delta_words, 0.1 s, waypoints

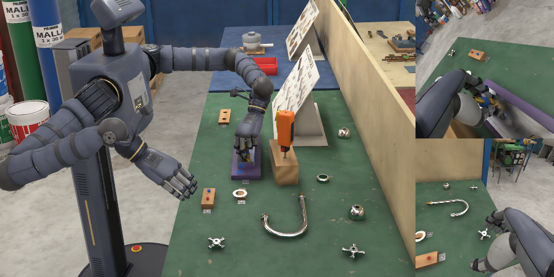R -109 664 1125, 32 86 39, 77 0 -64, 70, tips 15 4 125, 21 89 125, 4 89 125, -13 89 121, -27 90 109. L 82 774 1486, 1 100 0, 55 -1 84, 13, tips 18 -32 123, 24 -60 124, 2 -61 125, -10 -42 56, -22 -41 51. Base. Camera 838, -2 43 90, 100 6 0

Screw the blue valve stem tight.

R down 1 near 1 tipaway 0 open 1t500500500i500500500m500500500l500501500 L right 2 near 2 cw 26 close 13t498467484i497517493m503518491r500499499l500499500 B500500501
